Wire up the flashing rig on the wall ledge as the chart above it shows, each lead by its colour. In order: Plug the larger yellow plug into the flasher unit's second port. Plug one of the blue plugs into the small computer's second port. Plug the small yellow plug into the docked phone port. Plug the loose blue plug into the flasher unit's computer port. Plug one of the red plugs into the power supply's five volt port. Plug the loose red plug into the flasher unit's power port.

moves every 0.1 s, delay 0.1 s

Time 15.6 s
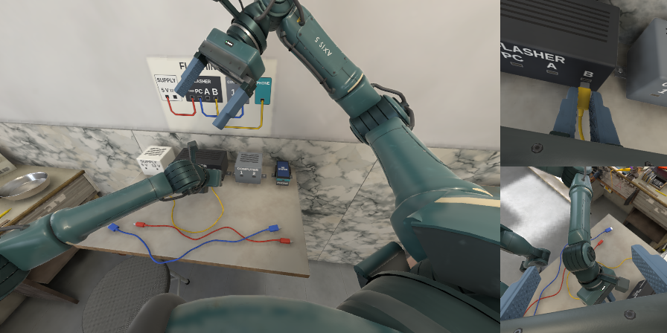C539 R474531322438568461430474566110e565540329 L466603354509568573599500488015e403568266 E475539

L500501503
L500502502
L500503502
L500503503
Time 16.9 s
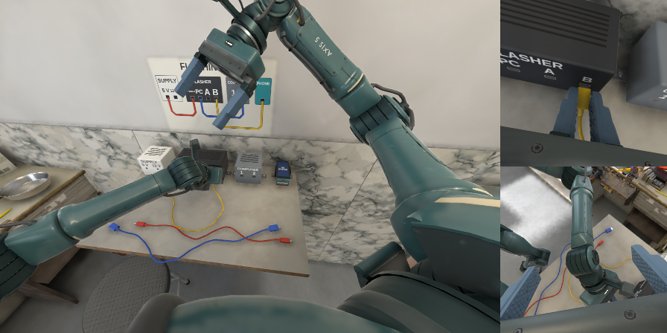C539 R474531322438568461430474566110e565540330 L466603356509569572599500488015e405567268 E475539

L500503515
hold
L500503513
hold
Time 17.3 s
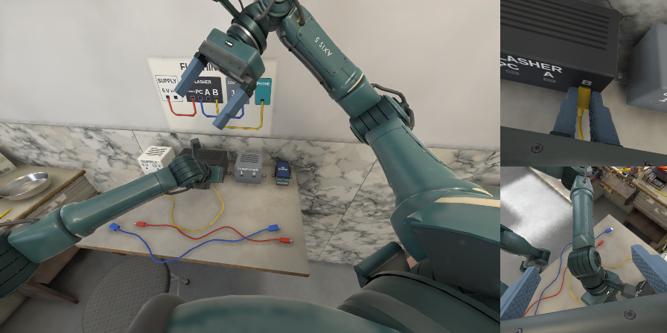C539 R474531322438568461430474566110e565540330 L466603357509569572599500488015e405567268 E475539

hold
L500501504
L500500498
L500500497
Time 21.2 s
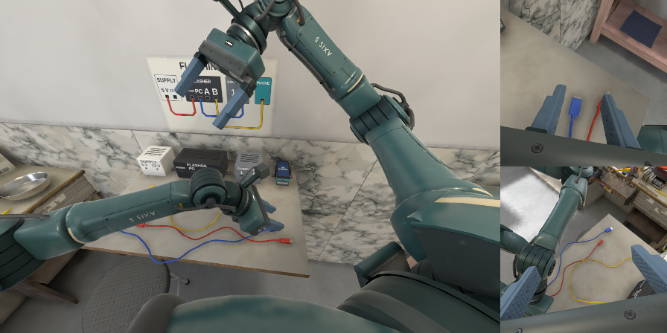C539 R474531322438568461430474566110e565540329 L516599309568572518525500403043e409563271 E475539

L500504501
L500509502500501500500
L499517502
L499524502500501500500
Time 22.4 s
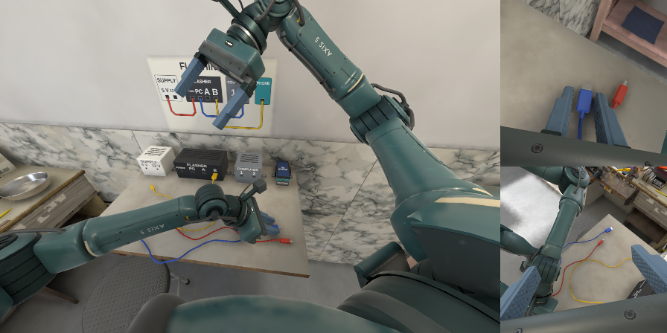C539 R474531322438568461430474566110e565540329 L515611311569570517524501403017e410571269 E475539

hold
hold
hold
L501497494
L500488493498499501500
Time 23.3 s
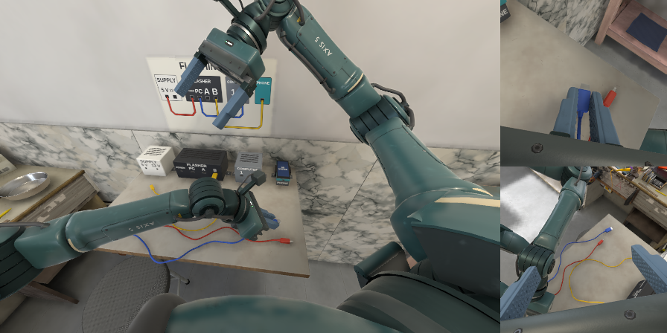C539 R474531322438568461430474566110e565540329 L513599310565571527539500408015e407564269 E475539

L484485524500465500500
L485493528500464500500
L486501532500465500500
L486506537501466500500
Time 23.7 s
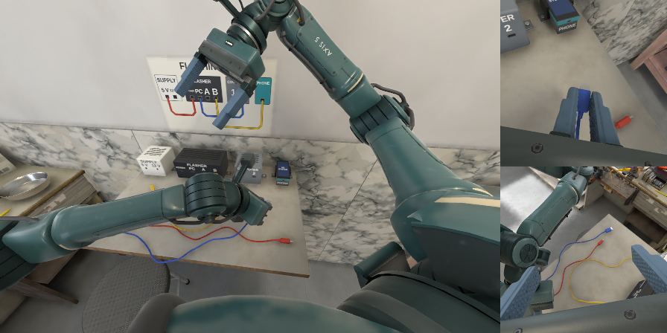C539 R474531322438568461430474566110e565540329 L506593320544571555578500438015e411564272 E475539

L487512541501467500500
L490516542500470500500e531505510
L494517538500477500500
L497516533500484500500
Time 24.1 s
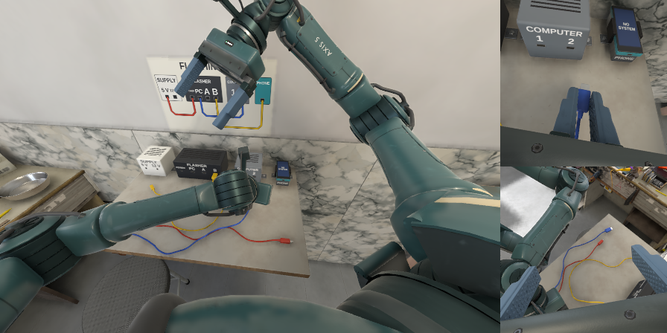C539 R474531322438568461430474566110e565540329 L502598337515570569598500479015e424567276 E475539

L499513524500491500500
L500509515500496500500
L500504506
L500501502
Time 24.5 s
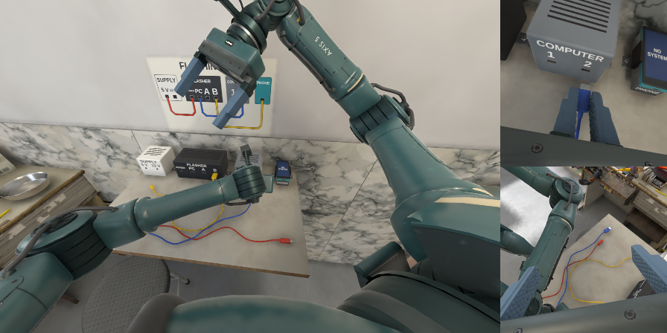C539 R474531322438568461430474566110e565540329 L501603346506570571600500491015e429568277 E475539

hold
hold
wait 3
L500501501
hold
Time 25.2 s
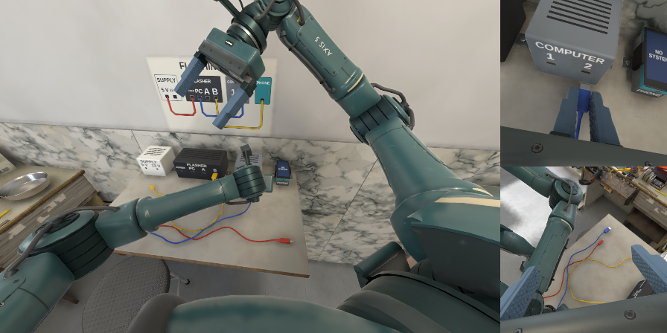C539 R474531322438568461430474566110e565540329 L501603347506570571600500491015e429568277 E475539

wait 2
L500499501
L500499502501501500500
L500498504
L499499505501501500500
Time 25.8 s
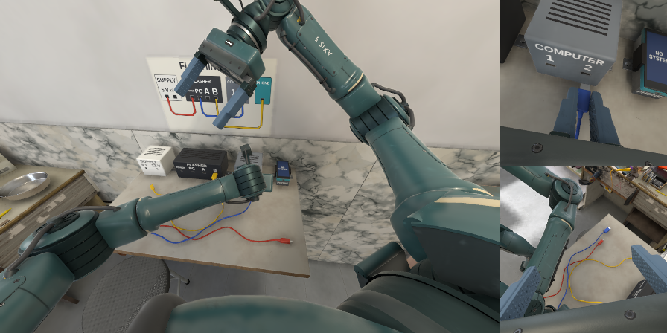C539 R474531322438568461430474566110e565540329 L501603348507570571599500490015e429568277 E475539

L500499505500501499500
L500499504500501500500
L500499504500501500500
L500500504
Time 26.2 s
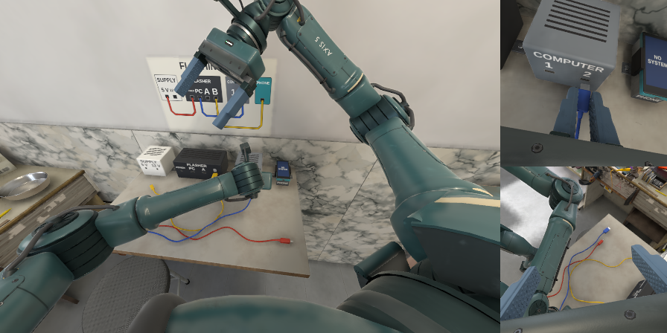C539 R474531322438568461430474566110e565540329 L501602350508570571599500488015e429567277 E475539

L500501504
L500501503
L500502502
L500502502
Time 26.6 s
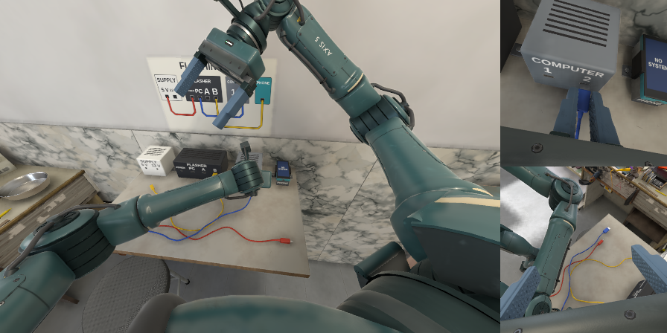C539 R474531322438568461430474566110e565540329 L501602351509570571599500488015e430567277 E475539

L500502502
L501501502
L501501504
L501501506
L500501507
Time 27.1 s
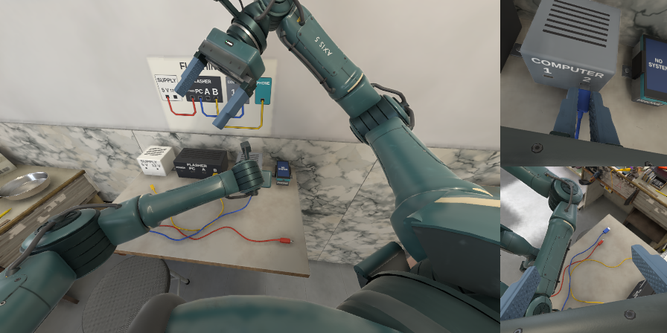C539 R474531322438568461430474566110e565540329 L501602352508570571599500488015e430567277 E475539

L501501508
L501501510
L501501511
L501502513
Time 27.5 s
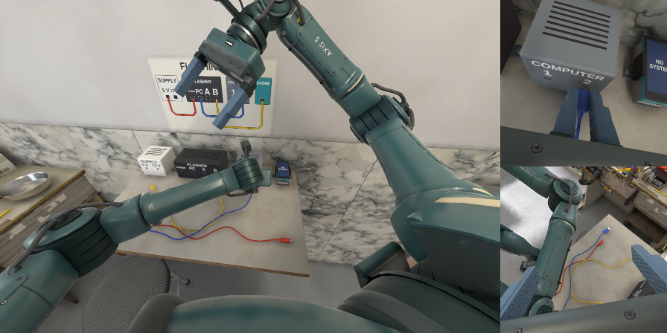C539 R474531322438568461430474566110e565540329 L501602352508571570599500488015e431567278 E475539

L502502514
L502502515
hold
hold
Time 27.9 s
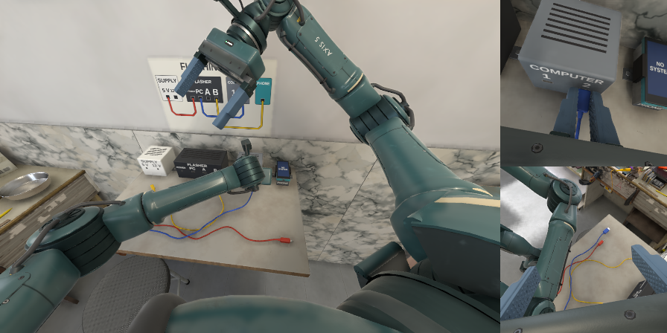C539 R474531322438568461430474566110e565540330 L501602354508571570599500489015e432566278 E475539

L501502511
hold
L501502507
L501501501
L500500497
hold
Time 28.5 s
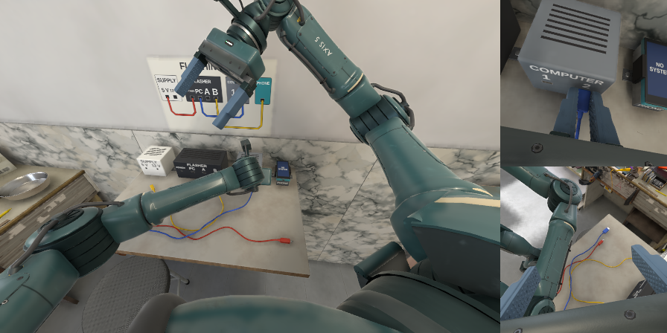C539 R474531322438568461430474566110e565540329 L501602353508570571599500488015e431567277 E475539

hold
hold
hold
L500500500500500500500
hold
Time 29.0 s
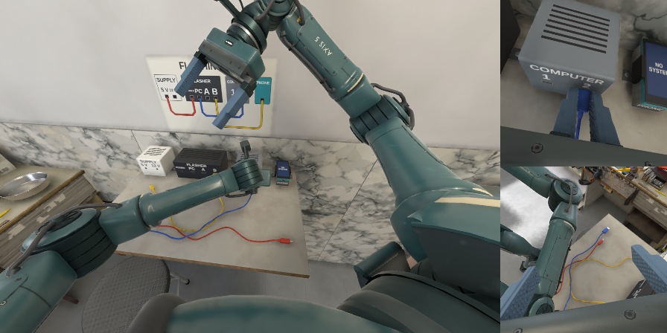C539 R474531322438568461430474566110e565540329 L501602353509569572599500488015e430567277 E475539

hold
hold
L500500499500500500516
hold
hold
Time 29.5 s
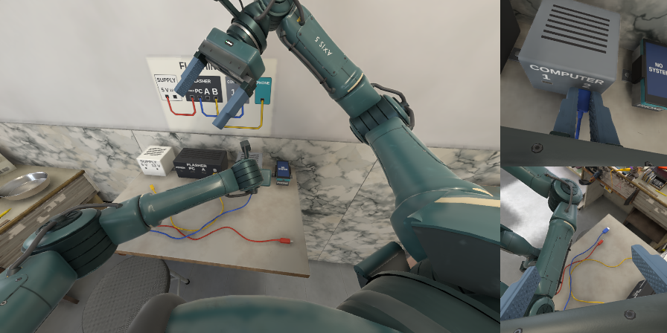C539 R474531322438568461430474566110e565540329 L501602353509569572599500488021e430567277 E475539

hold
L499498498
L498493492
L494486484
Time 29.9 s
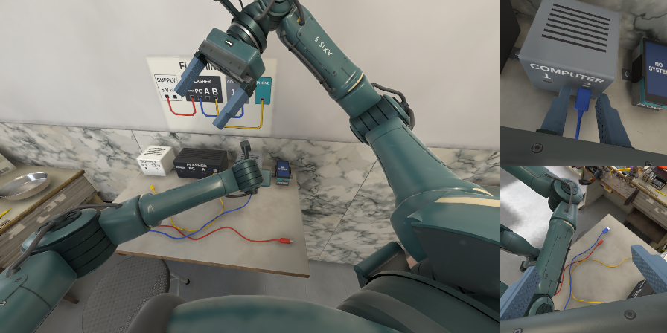C539 R474531322438568461430474566110e565540329 L501602352509569572599500488031e429567277 E475539

L485477476
L474472470500499500515
L462472468500498500500
L454476468499497500500
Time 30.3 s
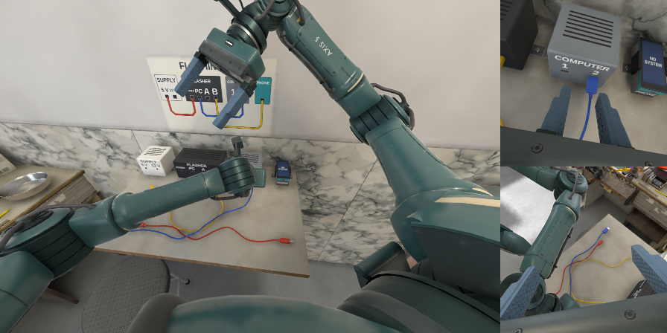C539 R474531322438568461430474566110e565540329 L493592341508569572599500489037e416564274 E475539

L449479470500497500500
L446482473500497500500
L444484474500496500500
L442486475500496501500e454491464
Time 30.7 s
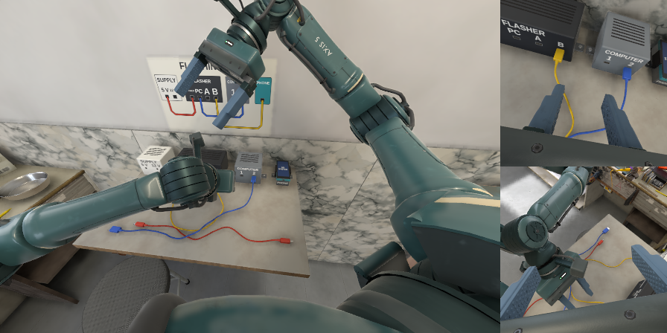C539 R474531322438568461430474566110e565540329 L471583328505569572600499493046e396562263 E475539

L442489477500497501500e455491458
L441490478500497500500e458492452
L440491479500496500500e461493447
L440492479500496500500e467493443
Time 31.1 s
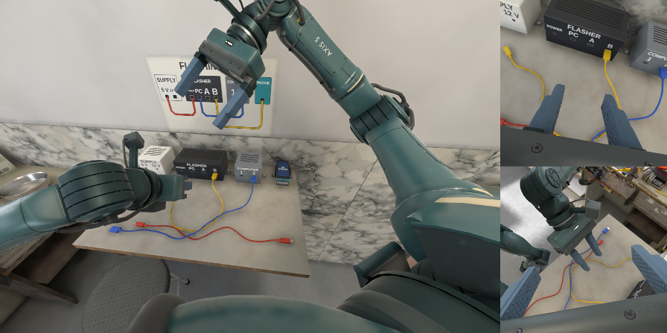C539 R474531322438568461430474566110e565540329 L446578318502568573600500498046e378558243 E475539

L440493480500496500500e472491440
L440494481500496500500e478490439
L440494482500496500500e484489439
L445495484500496500500e490489445
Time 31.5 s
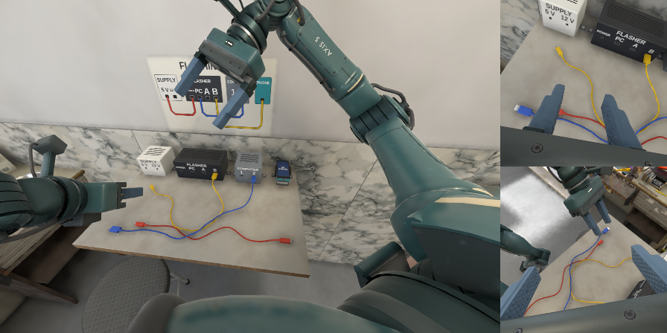C539 R474531322438568461430474566110e565540329 L420575310497568573600500504046e368554216 E475539

L454496487501497500500
L464498490501497500500
L476499494
L487500497500498501500
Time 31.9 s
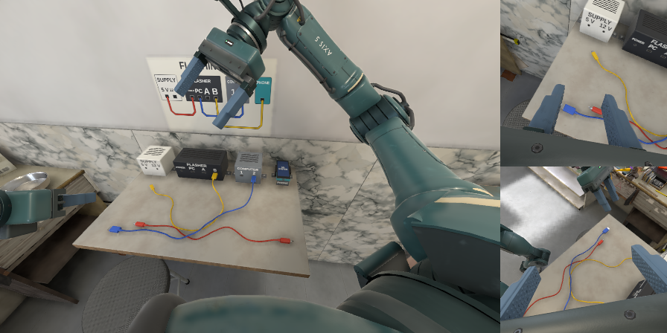C539 R474531322438568461430474566110e565540329 L402574304494568573600499508046e367551201 E475539

L494500499
hold
hold
B498498499
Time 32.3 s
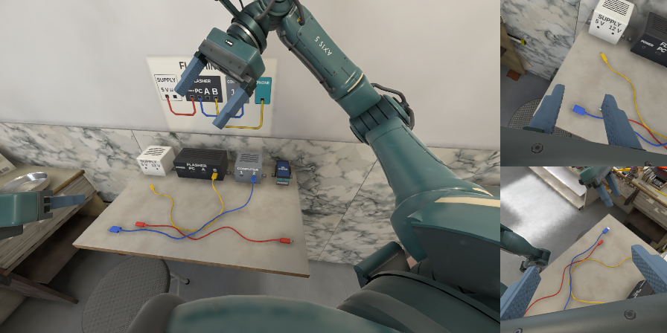C539 R474531322438568461430474566110e565540329 L400574304493568573600500510046e367551200 E475539

B489494498
B477489497
L502498498500500500500 B472487496
B478490497
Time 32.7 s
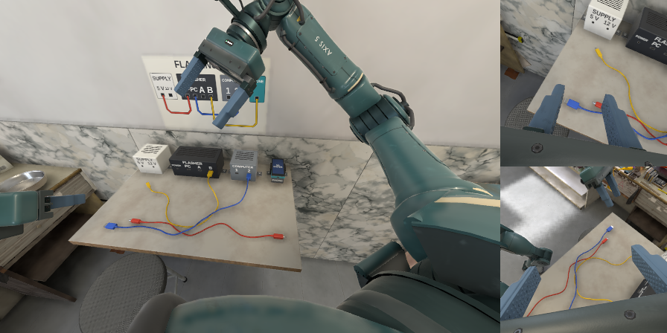C539 R474531322438568461430474566110e564540329 L400574304493568573600500510046e366551200 E475539

L499501501
hold
hold
hold
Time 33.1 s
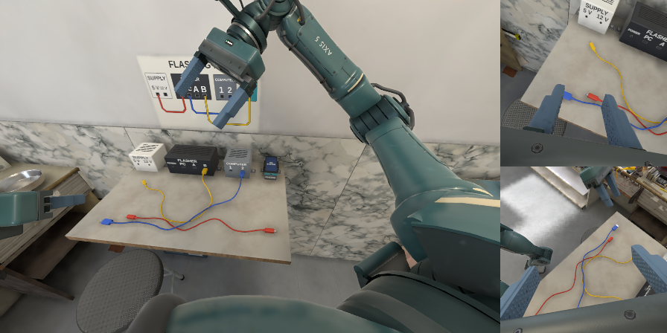C539 R474531322438568461430474566110e565540329 L400574304493568573600500510046e367551200 E475539

hold
hold
R495504502500502500460
R488509504499506500460
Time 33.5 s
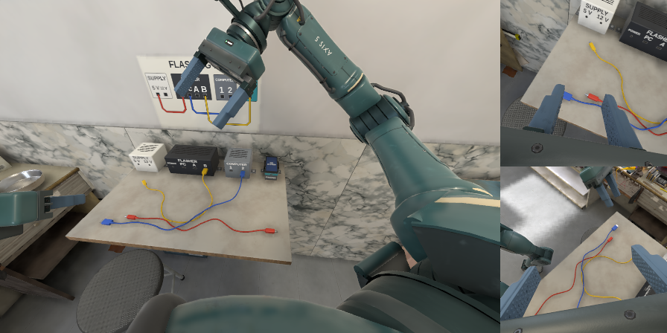C539 R473531322438568462430474567105e565540329 L400574304493568573600500510046e367551200 E475539

R478517507497513500460
R470524510496520500460
R464529512496524500460
R461531513496525501460
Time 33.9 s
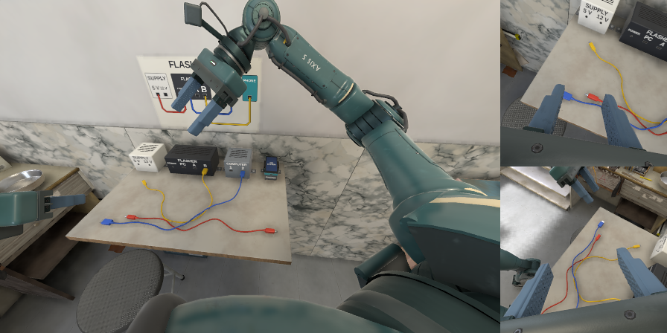C539 R461541326430567476450478584069e563543329 L400574304493568573600500510046e367551200 E475539

R459533514495526501500
R458534514495526500500
R458534514495526500500
R459534515496526501500
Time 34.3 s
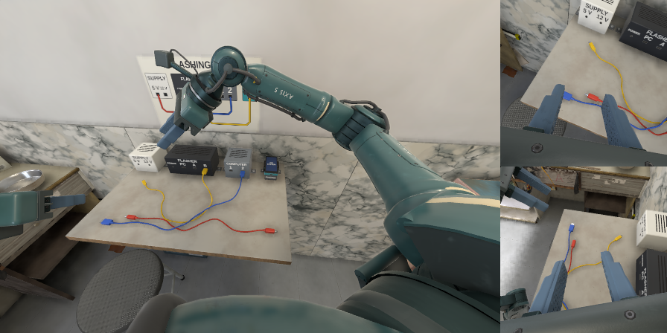C539 R444556332425566499485485598038e554545331 L400574304493568573600500510046e367551200 E475539

R460534515496526501500
R460535515495526500500
R460535515495525500500
R460536516496525500500
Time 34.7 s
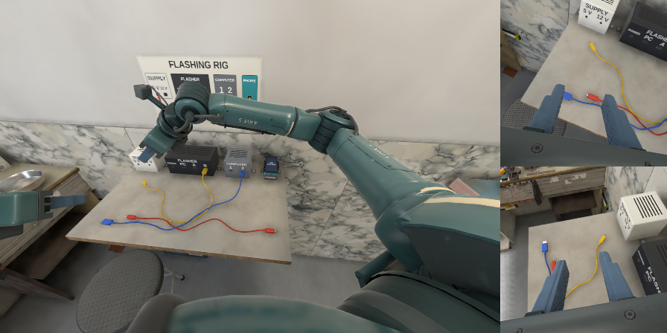C539 R427571339429567522522491597038e538549330 L400574304493568573600500510046e367551200 E475539

R461536516496526500500
R463536516495526500500
R465536516496525500500
R467536516496524500500
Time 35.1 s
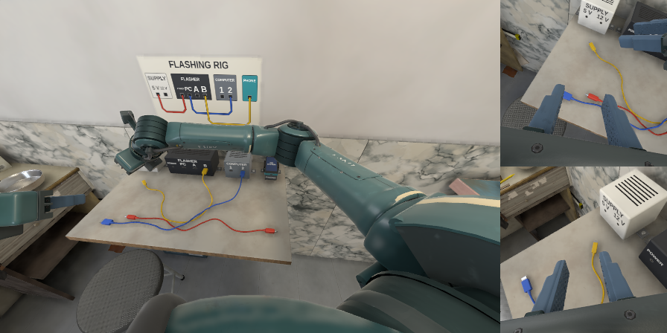C539 R411586346441569542555497583038e517554324 L400574304493568573600500510046e367551200 E475539

R473531514497521500500
R480526511497517500500
R488518509498511500500
R493513506499506500500
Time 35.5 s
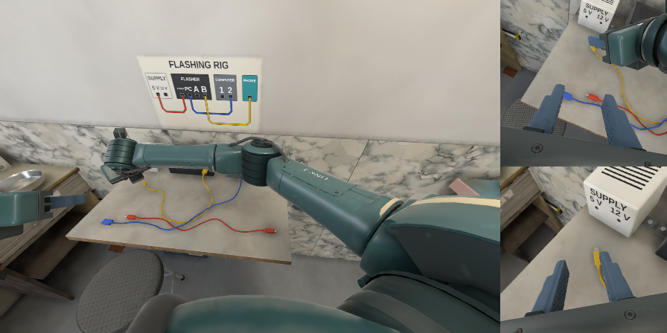C539 R402597351453571552574500567038e502558314 L400574304493568573600500510046e367551200 E475539

R497507503500503500500
R500502501
hold
hold
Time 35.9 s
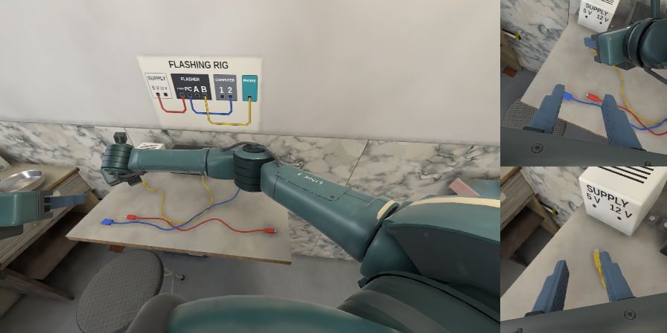C539 R401599351454571553576500565038e500558313 L400574304493568573600500510046e367551200 E475539

R500502504500500500486
R500505508
R500510511
R500515513
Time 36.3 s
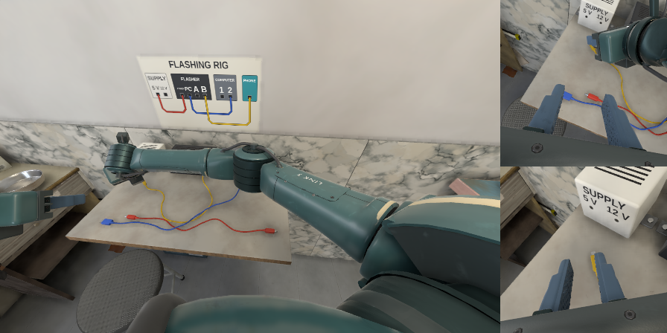C539 R401601354454571553576500565024e499559312 L400574304493568573600500510046e367551200 E475539

R500519511
R501520508
R500517504
R500514502
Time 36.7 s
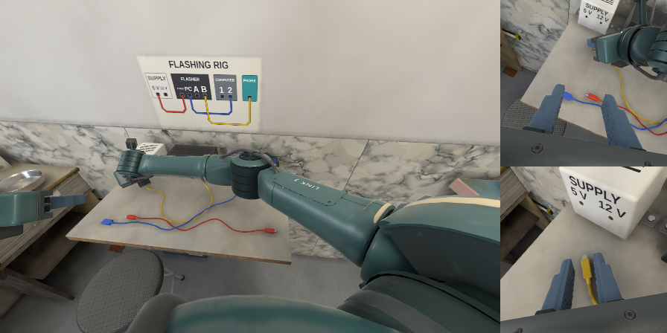C539 R401609358454571553576500565024e498562310 L400574304493568573600500510046e367551200 E475539

R500509500
R500505500
R500503500
hold
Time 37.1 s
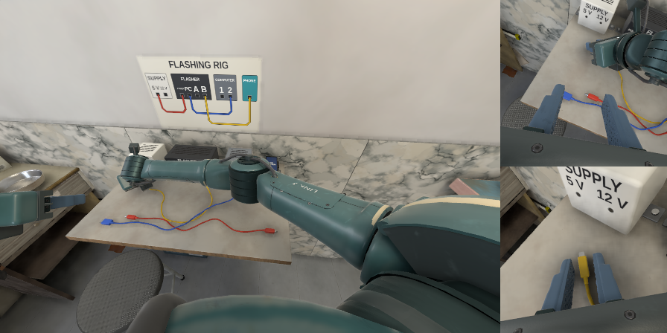C539 R401612358454571553576500565024e498564310 L400574304493568573600500510046e367551200 E475539

hold
R500500500500500499476
hold
hold
R500500500
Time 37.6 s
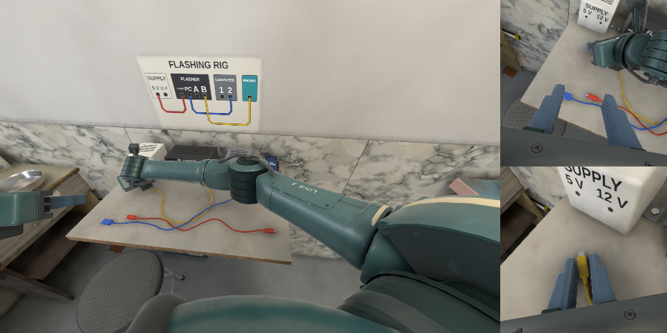C539 R401612358455572553576499565010e497563309 L400574304493568573600500510046e367551200 E475539

hold
hold
R502493500
R505485498
R518475495
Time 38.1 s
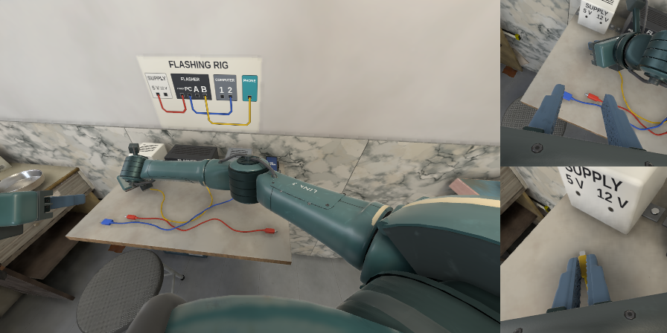C539 R402610358455572553576499565009e499562311 L400574304493568573600500510046e367551200 E475539

R532470491
R546472488
R553479486499500501500e556492529
R558485485499503500500e556493523
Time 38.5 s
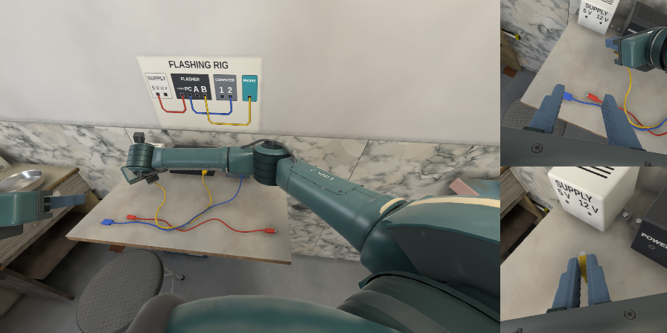C539 R416599353454571553576500565009e519559324 L400574304493568573600500510046e367551200 E475539

R561489485499505500500
R562493486500508500500
R562496487500511500500
R561497488499512499500
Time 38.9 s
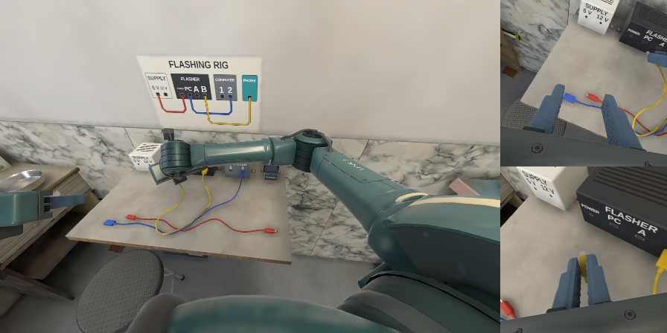C539 R442594347458571557581500559009e540559329 L400574304493568573600500510046e367551200 E475539

R562499489499513499500
R563501490499514500500
R563503492500515500500e540500496
R563504494500516499500e540499494
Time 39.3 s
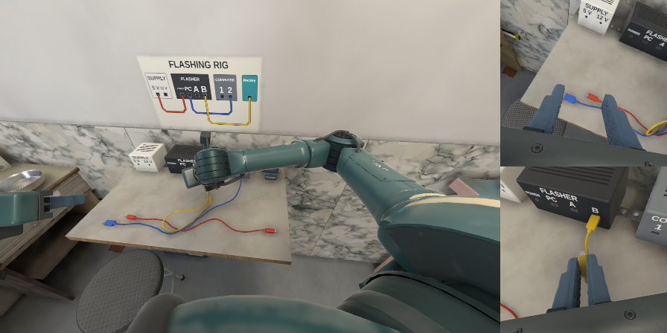C539 R469593342470571563591501542009e559560328 L400574304493568573600500510046e367551200 E475539

R562506495499517499500e540500492
R563508499499518500500e542501488
R563510503500518500500e543500485
R560512509500519500500
